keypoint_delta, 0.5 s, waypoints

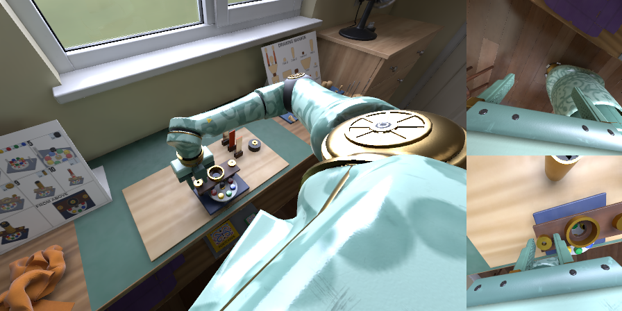R -112 505 320, 0 100 0, 82 0 57, 35. L -308 653 -216, 0 100 0, 61 0 79, 110. Base. Head -52 49. Camera 1326, 0 76 65, 100 0 0

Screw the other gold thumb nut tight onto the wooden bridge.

R500500500557500476445500522 L500500500 B500500500
